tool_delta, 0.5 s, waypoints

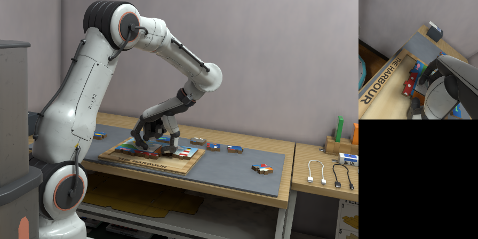R -48 410 1215, -2 100 0, -95 -2 32, 26, tips 24 35 155, 23 99 157, 9 64 89, -14 61 79, -32 59 72. Base. Camera 434, 2 24 97, 100 -8 0

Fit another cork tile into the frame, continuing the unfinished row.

R500500491500500500503t500499500i499502500m500499503r500500501l501500501
